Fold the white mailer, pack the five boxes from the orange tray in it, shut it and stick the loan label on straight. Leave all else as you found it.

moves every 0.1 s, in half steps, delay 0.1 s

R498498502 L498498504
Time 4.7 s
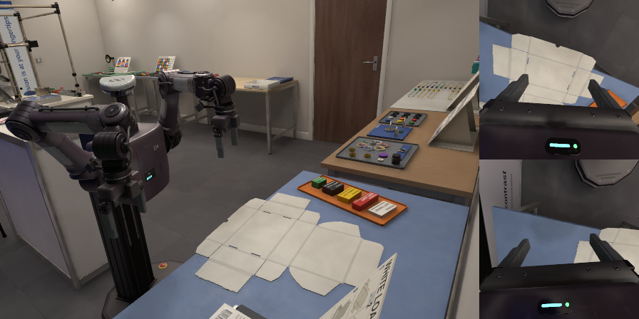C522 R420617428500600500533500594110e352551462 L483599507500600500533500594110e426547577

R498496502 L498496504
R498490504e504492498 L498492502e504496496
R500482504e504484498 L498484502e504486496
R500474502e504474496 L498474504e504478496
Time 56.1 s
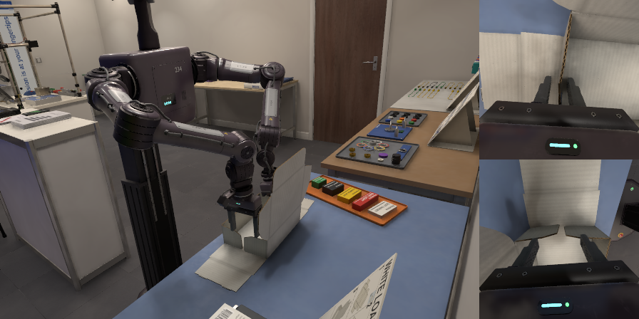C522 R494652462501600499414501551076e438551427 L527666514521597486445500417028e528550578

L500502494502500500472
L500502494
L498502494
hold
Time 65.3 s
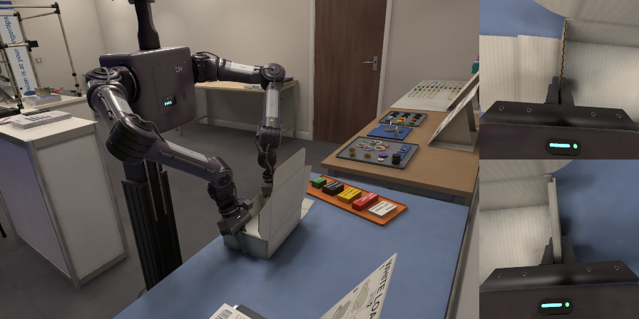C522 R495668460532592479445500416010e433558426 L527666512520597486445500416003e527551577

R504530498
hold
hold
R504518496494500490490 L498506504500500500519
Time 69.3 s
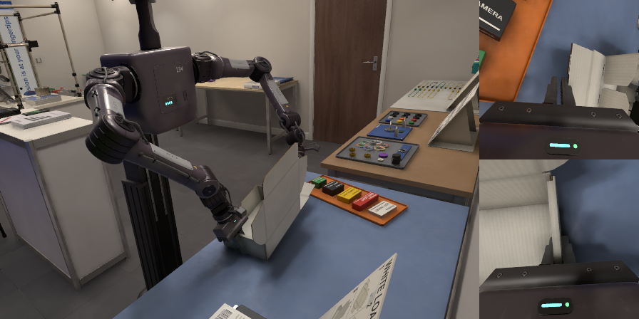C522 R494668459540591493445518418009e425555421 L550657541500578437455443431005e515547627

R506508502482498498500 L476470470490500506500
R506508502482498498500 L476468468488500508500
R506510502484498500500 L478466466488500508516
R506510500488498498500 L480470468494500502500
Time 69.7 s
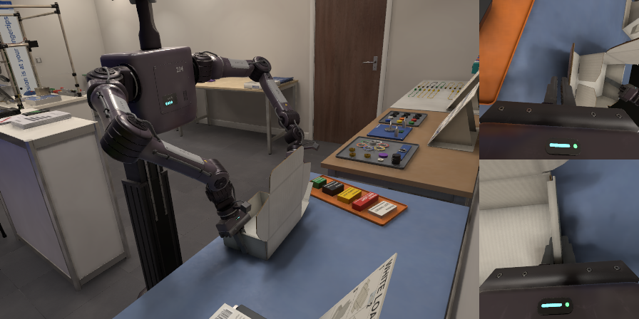C522 R495668460534592482444504417009e431557425 L546651536496573431458436435006e515547627

R504508500 L482476472502500496538
L482480472510500492500
R504508500494498490500 L482484472518500488540
L482488474520500488531
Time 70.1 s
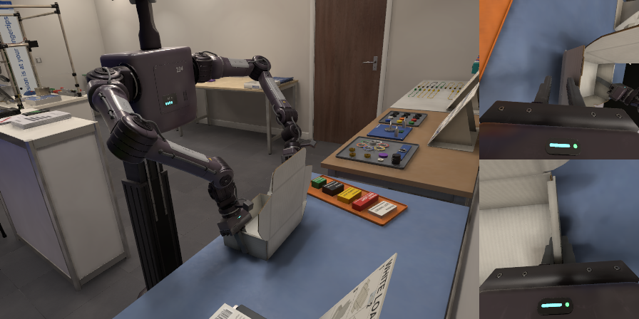C522 R495668460531593479445500417009e433558426 L542646529497573432457438435035e515546628

L482492474520500488526
L478494470520500488500
L476494466518500488500
L474500464510500492500
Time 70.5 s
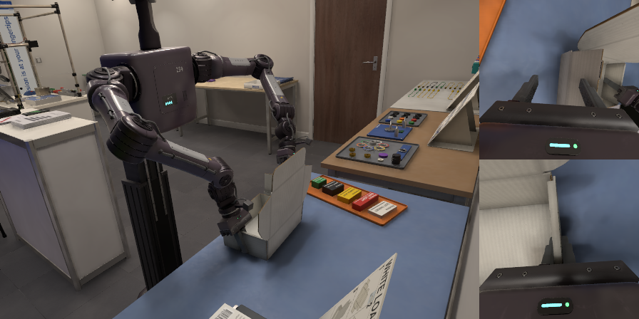C522 R495668460532592479445500417009e433558426 L538644523504583444452452426075e518544623

L472510462
L472520462498500502500
L474526466494500504491
L476526466492500506500
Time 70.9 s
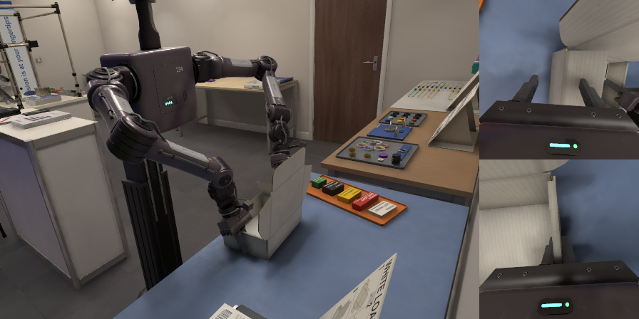C522 R495668460532592479445500416009e433558426 L533646515507584447451456425075e522546616

L474524464490502506483
L478518470494502504500
L486516482500500500488e508508474
L494514492512500492500
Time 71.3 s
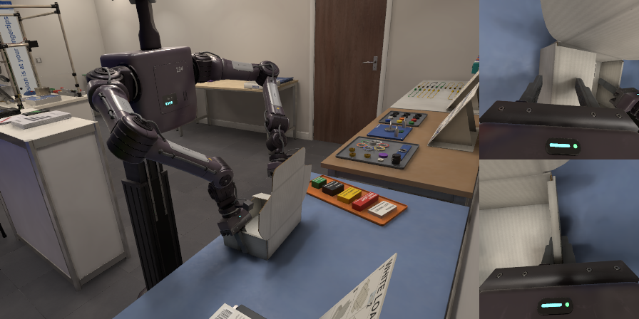C522 R495668460532593479445500416009e433558426 L528651508503581442453450427057e523551611

L498516498522500486500
L498516500524500484500
L500516500524500484492
L502520502524500484500
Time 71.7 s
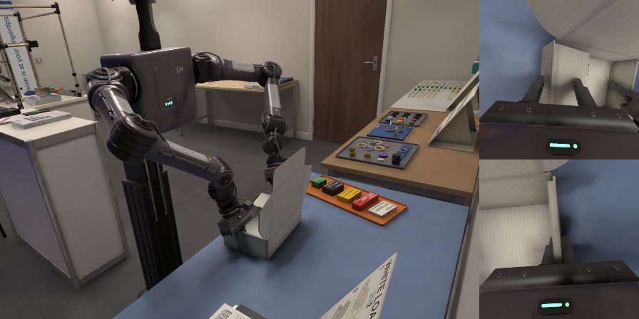C522 R495668460532593479445500416009e433558426 L527654507510587452449463422054e525551603

L502526504524500484497
L500532504522500486500
L500534504522500486496
L502530504520500488500
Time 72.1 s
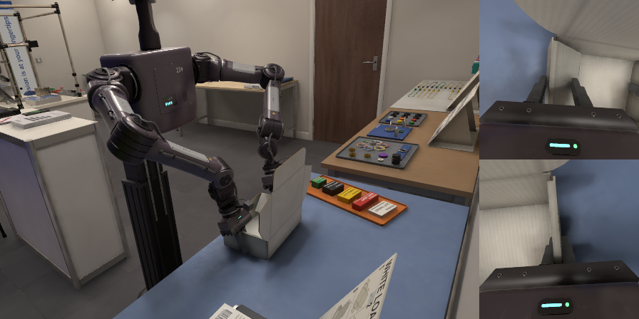C522 R495668460531593479445500416009e433558426 L528659507520592467446482417045e527553592

L502526504516500490493
L502518506512500490500
L500510506506500490490
L504504508502500492490
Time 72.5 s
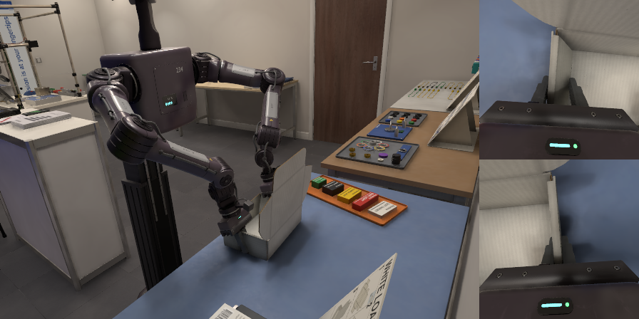C522 R495668460531593479445500416009e433558426 L528664508528594479445497416034e527555583

L502500506498500496490
L504498510498498494500
L506498510498500492490
L506500508498500494490
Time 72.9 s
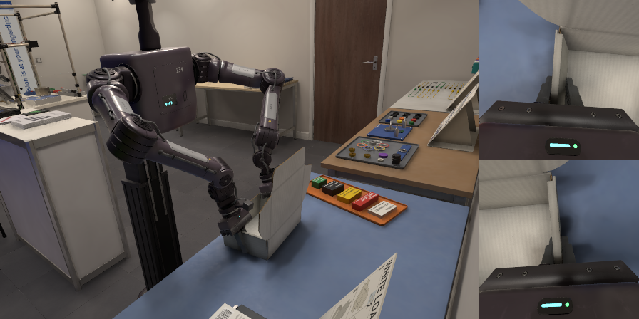C522 R495668460532592479446500416009e433558426 L529664509532592478446499416023e527555584

L506500508500500494490
L506502506500500494491
L504502506502500496492
L504502504502500498492
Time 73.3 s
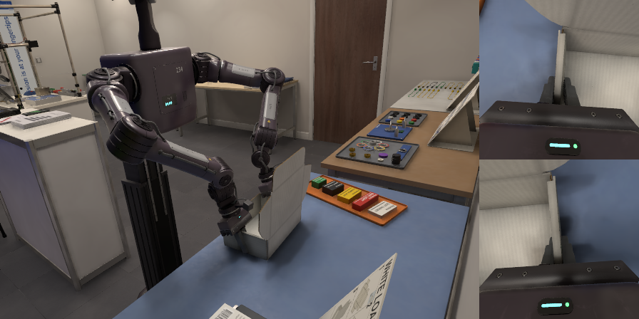C522 R495668460532592479446500416009e433558426 L529664510535591476446499416015e527555585

L504502504502500498493
hold
L500504500
L500510500e500500490
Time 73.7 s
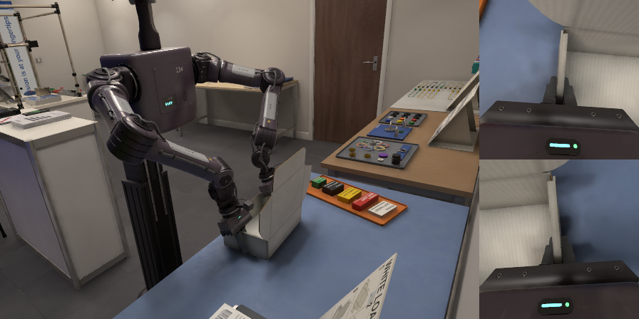C522 R495668460532593479446500416009e433558426 L530664510535591477446500416009e527555585

L500516500
L500520500
L500524500
L500528502
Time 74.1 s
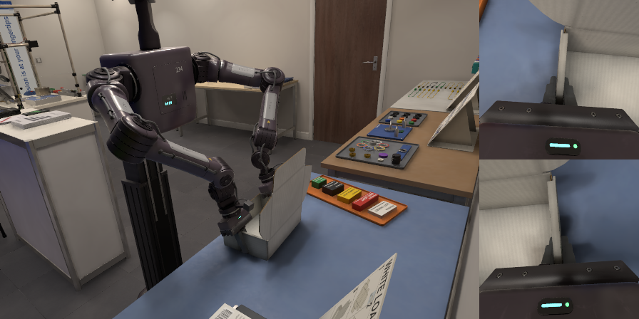C522 R495668460531593480446500416009e434558426 L530665510536590477446500416009e527555584

L500528502
L498528502
L500528502500500500508
L500530502
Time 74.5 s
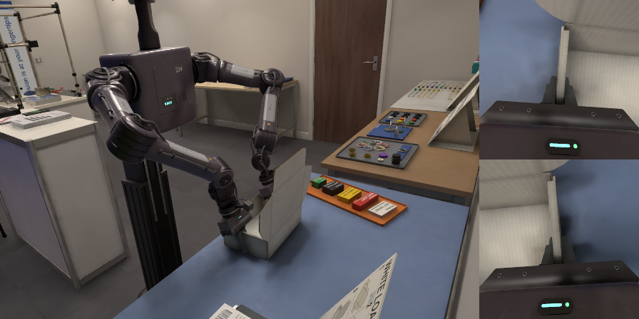C522 R495668460531593480445500416009e434558426 L530667510535591477446500416010e527556583

L500532502
L500534500
L502534500
L502532500
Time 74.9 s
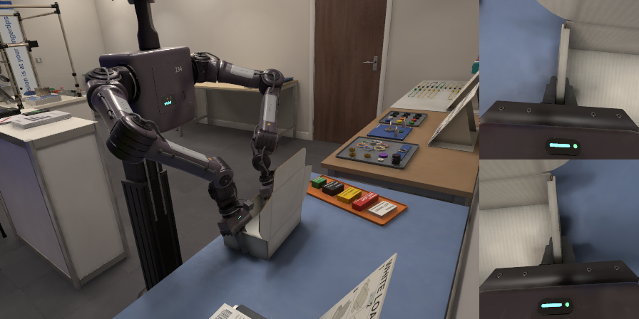C522 R495668460531593480445500416009e434558426 L529667510534592479446501416010e526557583

hold
hold
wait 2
R504504498 L504514498494500492490
R504500498494500490517 L504502498494500492516
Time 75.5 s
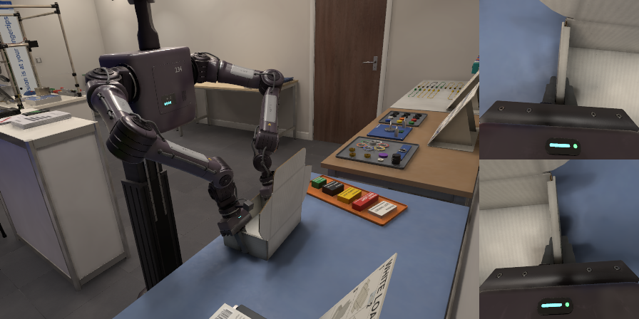C522 R495668460532593479445500416009e434558426 L529668511532592480446500416010e526557582

R504498498 L504498498
R504496498 L504496498
R500494498 L502496498
R500490500 L502486498
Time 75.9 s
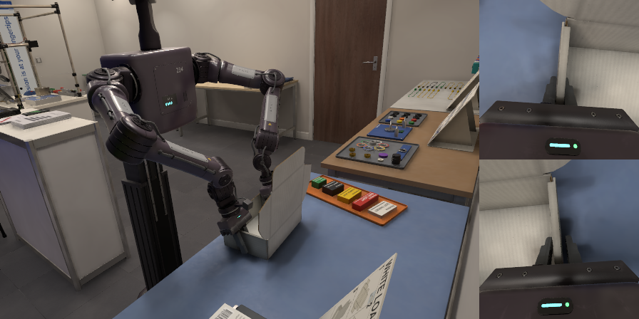C522 R495667460534592478445500416027e433558426 L529667510533592479446500416013e527557583

R500458502 L500446500
R500422500498500498514 L500400500
R494410492502500500500e482452478 L498382504498496500500e510442524
R488418478508500504500 L502386512498488504530e506444522
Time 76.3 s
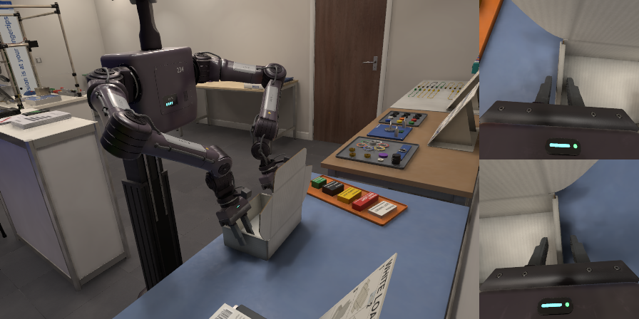C522 R495655459535591478446500416040e431554423 L530652510535591477446500416026e528551587

R483444452518498508500 L516402534500474510500e500456534
R475472432524498512500 L531422558502460516500e499462550
R473488422528498514500 L547446575502454518500e493472560
R471494420530496514500 L561466581500454518500e489480566
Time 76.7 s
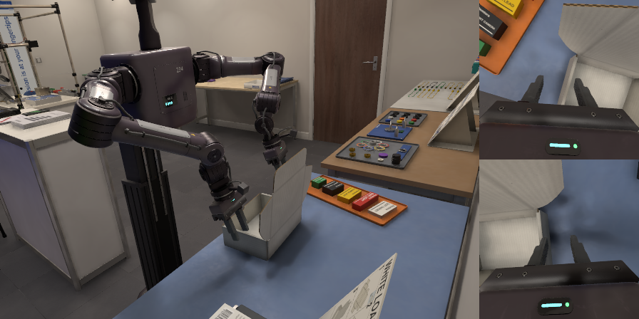C522 R491645447528595491446508416040e419543417 L535633520532594484466496406056e528540596

R469498420530496512500 L571482585500454518500
R473498426526498512500 L577492585500454518500
R483498454516498508500 L577504583500454518500
L575514583500454516500
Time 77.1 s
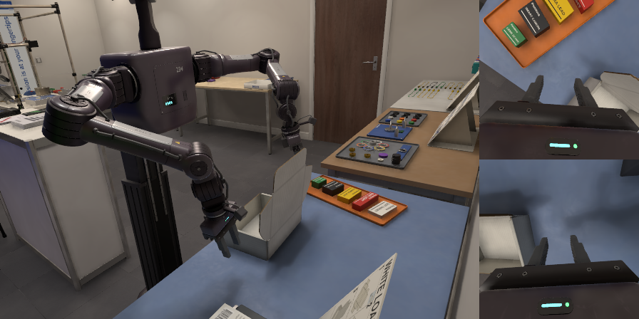C522 R485644430519597512447520418040e407541414 L551629538522597494502493400056e525537610

L571526583500454516500
L565534583498454516500
L555548579498456516500
L545558573500456516500e506520482
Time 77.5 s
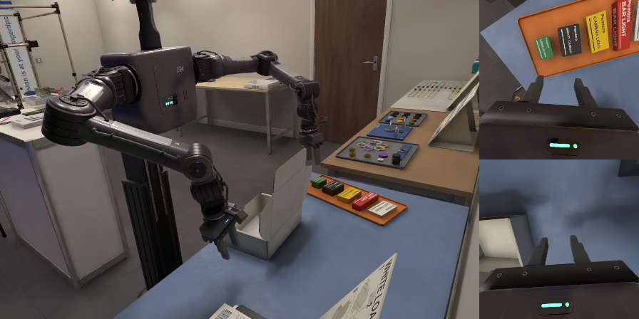C522 R485644430519597513447521418040e406541414 L567636556510599498538495408056e523540615

L531564552500462514500e510524470
L518562532500472510500e510526466
L506538516500484504500e506522478
Le504506488
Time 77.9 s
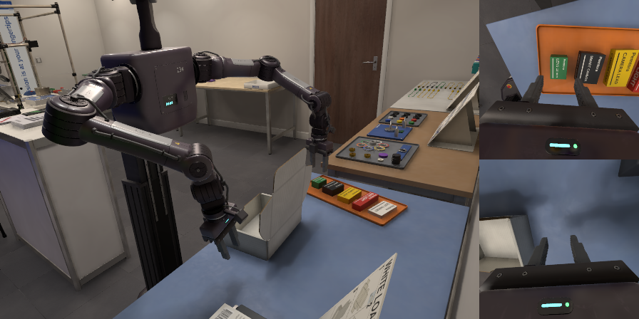C522 R485644430519597513447521418040e406541414 L573650566500600500560500420056e524545611

hold
hold
hold
hold
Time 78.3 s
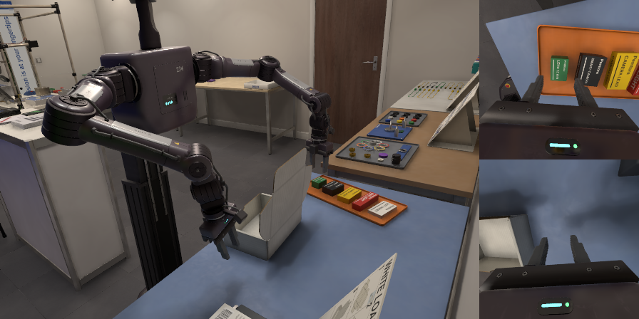C522 R485644430519597513447521418040e406541414 L573650567500600499561499421056e524545611

L500526500500498500500
L500552500500496500500
L498558500
L498552500500498500500
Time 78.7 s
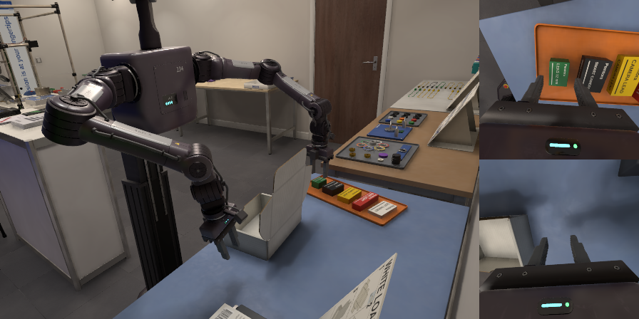C522 R485644430519597513447521418040e406541414 L574658566500600500563500422056e524548608

L498542502
L498528502
L498514502
hold
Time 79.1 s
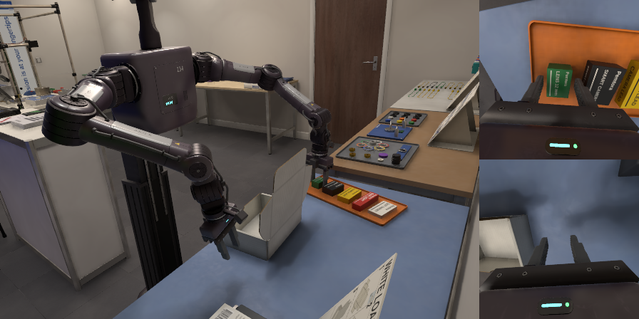C522 R485644430519597513447521418040e406541414 L574666566500600500563500422056e525553604

hold
L496498500500500500475
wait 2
L498498502
hold
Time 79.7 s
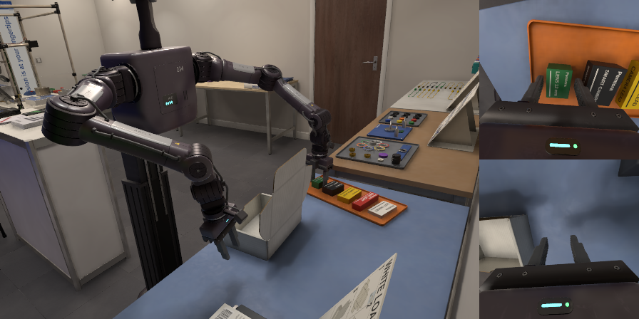C522 R485644430519597513447521418040e406541414 L573667566500600500563500422054e525554604

hold
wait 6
L496498502
hold
hold
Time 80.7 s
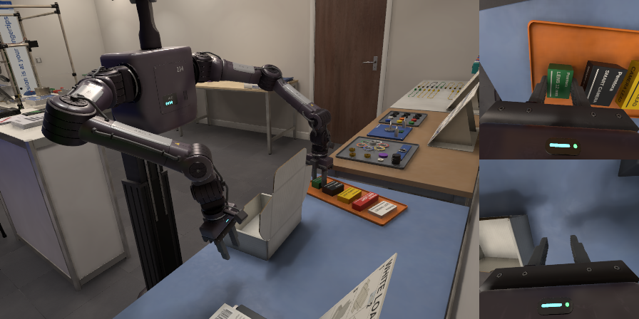C522 R485644430519597513447521418040e406541414 L573667567500600500563500422039e524554604

hold
L494442498500504500500
L486390492500510500500
L460388470498524500500
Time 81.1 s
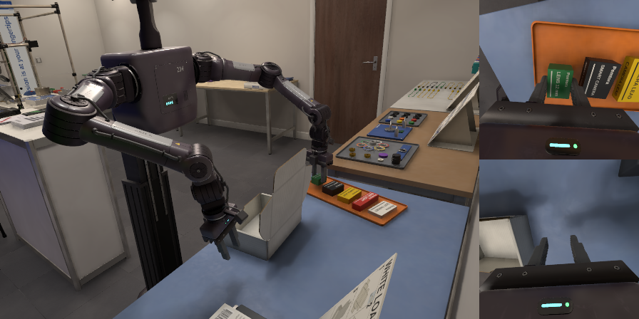C522 R485645430518597513447521418040e406541414 L573658566500600500561500421039e524551607

L431410445500538500500
L417428431500544500500
L411440423500546500500
L407450421500546502500e510480476
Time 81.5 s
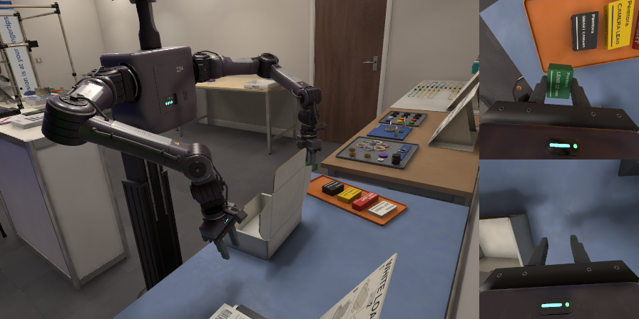C522 R485644430519597513447521418040e406541414 L558640554500600499537499407039e523542614

L405454423500546502500e514480464
L401460423500548500500e517484454
L401468421500550500500e521476438
L403480417500550500500e519474418
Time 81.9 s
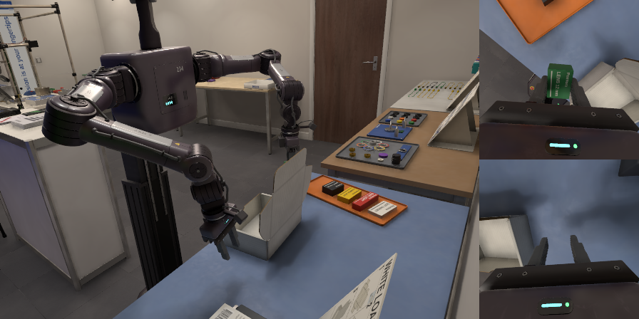C522 R485645430519597513447521418040e406541414 L537631536500600499501499400039e526538607

R498498500 L407492413500550500500
L415512409500550500500
L425532411500548500500
L445566431500540500500
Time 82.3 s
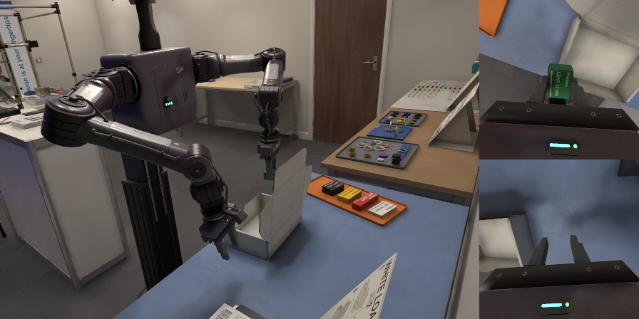C522 R485644430519597513447521418040e406541414 L518631516500600500462500407039e529536587

L465596456500530500500
L484614480498516500500
L498618498
L502594506
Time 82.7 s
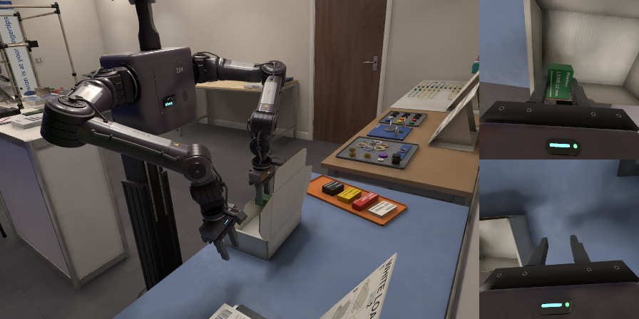C522 R485645429519597513447521418040e406541414 L511653507500600501445500416039e527547571

L502562506
L502534504
L500516504
hold
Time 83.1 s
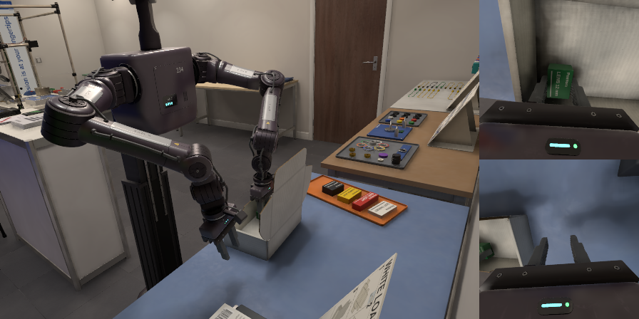C522 R485644430519597513447521418040e406541414 L511666507500600500446500416039e525555568

hold
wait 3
L502498504
hold
hold
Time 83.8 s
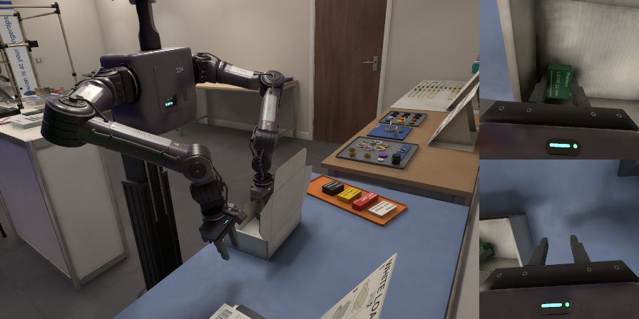C522 R485644430519597513447521418040e406541414 L511666507500600500446500416039e525556568

hold
L500500502500500500515
L500500502500500500505
hold
hold
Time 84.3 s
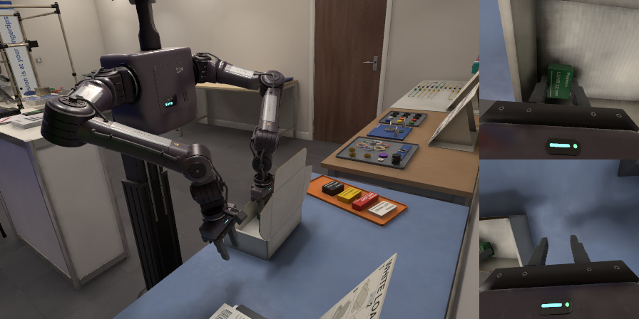C522 R485644430519597513447521418040e406541414 L511666507500600500446500416039e525556568

hold
hold
L500470504
L500420504
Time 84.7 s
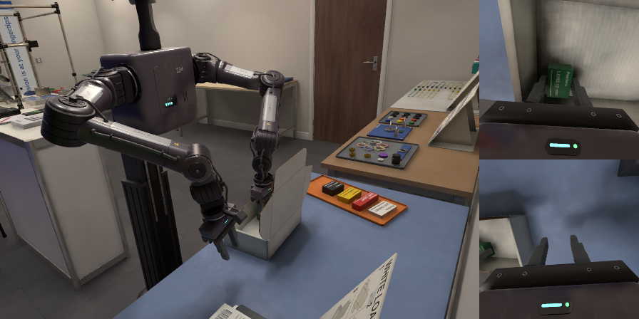C522 R485644430519597513447521418040e406541414 L511666508500600500446500416044e525556568

L502388508500496500500
L508382518500488498500
L526400540500476494527
L549430571500462492500
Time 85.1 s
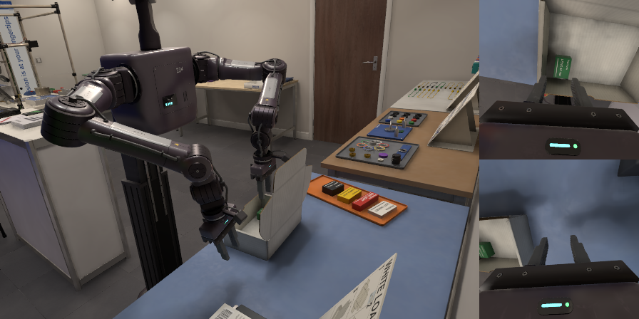C522 R485644430519597513447521418040e406541414 L513642510502600499452500413044e528545575

L569456587500454492500e503468586
L585474589502452490500
L593486581502454490500
L599492571500456492500
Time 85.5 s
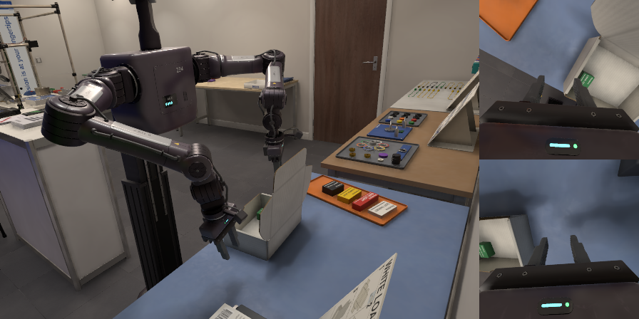C522 R485644430519597513447521418040e406541414 L530634528509600502484503401059e529538593

L603498563500458492500
L607506557500458490500
L609516551500460492500
L611522545500460492500e504508482
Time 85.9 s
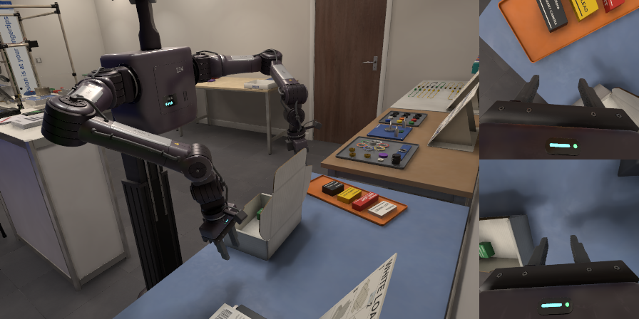C522 R485644430519597513447521418040e406541414 L554634541514599505518503402071e527538604

L610530541502460492500
L606538535500462490500
L590550531500464490500
L566558523500468492500
